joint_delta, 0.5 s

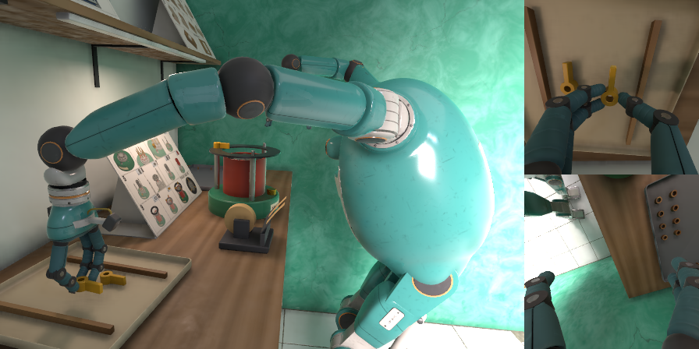R joints 135 93 -98 118 115 -90 54, 401 -294 257, -1 0 -100, 100 -7 -1, 126, tips 0 -86 139, 12 85 140, -12 84 140. L joints 103 83 -118 53 -52 66 80, 507 608 53, 1 -1 -100, -16 99 -2, 15, tips 0 16 144, 12 -16 146, -12 -16 146. Torso joints 435. Base. Camera 32 993 386, 33 -91 -24, -94 -35 4

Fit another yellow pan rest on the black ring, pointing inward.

R499500499500500501500500t500500500i500500500m500500500 L595562477665416495418485t500492497i500507497m500507498
